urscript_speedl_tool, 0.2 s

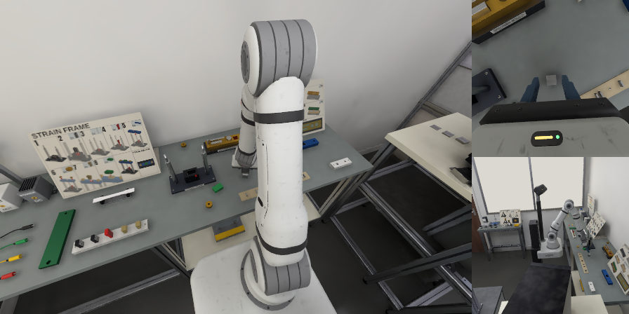R 45 656 524, 4 90 44, 100 0 -8, 46. Base. Camera 734, 0 75 67, 100 0 0

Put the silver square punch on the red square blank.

speedl(in_tool([-0.020, 0.004, 0.065, 0.00, 0.00, 0.00]), a=5)
rq_move(149)
set_base([0.000, 0.000, 0.00])
